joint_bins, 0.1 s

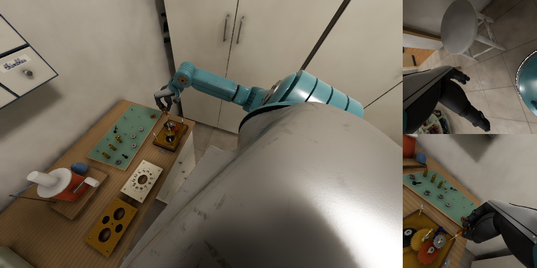R joints 19 50 -11 106 51 -64 7, 505 -347 893, 4 5 -100, 97 23 5, 5, tips 14 37 125, 24 57 126, 6 57 125. L joints -17 36 -34 101 7 -83 80, 103 306 611, -63 -10 -77, -52 -68 51, 96, tips 15 12 123, 21 -106 124, 4 -106 125. Torso joints 320. Base. Camera 104 -59 1363, 31 -46 -83, -83 -56 0

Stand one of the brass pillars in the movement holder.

128 128 128 127 128 128 128 0 128 128 128 128 128 128 128 128 128 128 128 128 128 128 128 128 255 128 128 128 128 128 128 128 128 128 128 128 128 128
